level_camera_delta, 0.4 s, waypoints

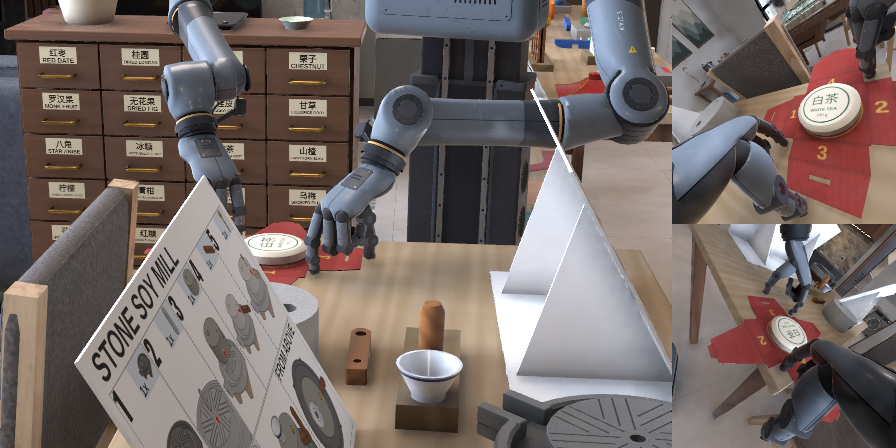R -172 537 1648, -2 100 5, 44 5 -90, 50, tips 17 1 124, 27 90 125, 6 44 75, -13 40 67. L 18 537 1494, 4 100 3, 77 -5 63, 50, tips 17 -1 124, 28 -91 125, 6 -44 75, -13 -40 67. Base. Camera 555, 0 31 95, 100 -1 0

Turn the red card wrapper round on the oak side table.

R502501495503499501503t500501500i500506500m500500500r500500501 L505502506501499498499t500500500i500500500m500500500r500500500 B500500500
